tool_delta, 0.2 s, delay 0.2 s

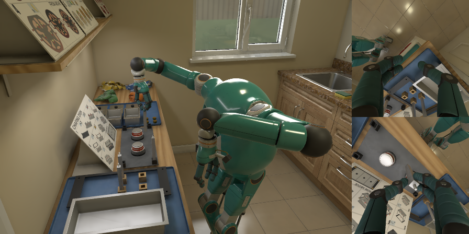R -179 541 1240, 8 99 -7, 81 -11 -58, 9, tips 0 -13 145, 12 14 146, -12 14 146. L 97 576 692, 0 100 0, -62 0 -78, 31, tips 0 25 145, 12 -24 147, -12 -24 147. Base. Camera 775, -1 43 90, 100 1 0

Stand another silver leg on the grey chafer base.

R578439500500501500491t500509497i500492497m500494498 L500500500500500500501t500500500i500500500m500500500
